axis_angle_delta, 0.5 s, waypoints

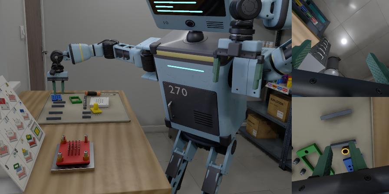R 229 -785 78, -1 1 -100, 78 -63 -2, 33. L 331 277 338, 0 0 -100, 0 100 0, 110. Base. Camera 1110 562 491, -76 -60 -26, -63 77 5

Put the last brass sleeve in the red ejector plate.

right position: -2.3 -3.8 -0.2; rotation: -0.70 -0.10 0.71 0.7
left position: 0.0 0.0 0.0
base: 0.0 0.0 0.0
